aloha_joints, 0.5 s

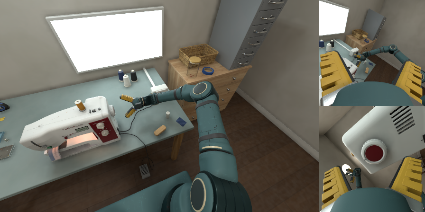R joints 30 73 35 81 42 58 161, 620 -9 226, 2 100 1, -42 1 -91, 85. L joints 37 0 0 103 66 94 80, 442 323 608, 42 -90 -7, -87 -42 25, 87. Torso joints 149. Camera 83 -29 794, 61 -24 -75, -37 -93 0
[0.646, 0.000, 0.007, 1.804, 1.157, 1.634, 1.390, 1.00, 0.524, 1.272, 0.609, 1.410, 0.736, 1.012, 2.812, 0.97, 0.149]

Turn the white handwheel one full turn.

[0.646, 0.001, 0.007, 1.804, 1.157, 1.635, 1.390, 1.00, 0.501, 1.289, 0.591, 1.378, 0.727, 1.031, 2.843, 0.97, 0.149]
